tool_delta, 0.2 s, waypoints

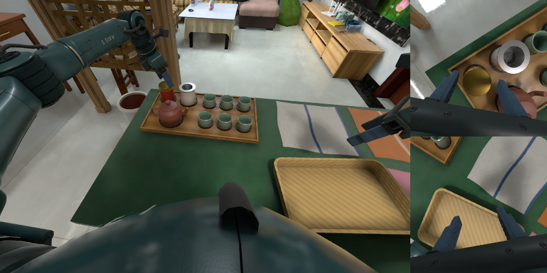R 365 290 255, -20 94 27, 80 0 60, 65. L -154 353 586, 25 95 18, 60 0 -80, 69. Base. Head 8 50. Camera 459, 0 76 64, 100 0 0

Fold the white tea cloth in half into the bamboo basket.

R500500500 L505502475500499500500 B500500500 E500499
